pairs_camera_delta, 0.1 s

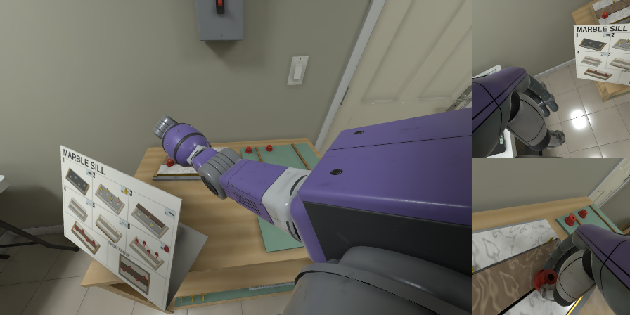R -151 5 720, 0 75 66, 85 -35 39, 17, tips 14 31 124, 23 63 124, 6 63 124, -10 43 56. L -557 12 35, 14 94 30, 30 25 -92, 30, tips 15 -24 125, 23 -69 125, 6 -69 125, -10 -40 66. Base. Head -49 41. Camera 535, 0 -75 -66

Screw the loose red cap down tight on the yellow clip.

R: position x=+1 y=-1 z=+0 rotation rx=-0.5 ry=-0.4 rz=-1.0 grip=-15 thumb thumb_x=+2 thumb_y=+9 thumb_z=-2 index index_x=+0 index_y=-3 index_z=-1 middle middle_x=+0 middle_y=-3 middle_z=-2 ring ring_x=+0 ring_y=+0 ring_z=+0 | L: position x=+0 y=+0 z=+0 grip=-1 thumb thumb_x=+0 thumb_y=+0 thumb_z=+0 middle middle_x=+0 middle_y=+0 middle_z=+1 ring ring_x=+0 ring_y=+0 ring_z=+0 | base forward=+0 left=+0 turn_left=+0.0 | head pan=+0.2 tilt=-0.1
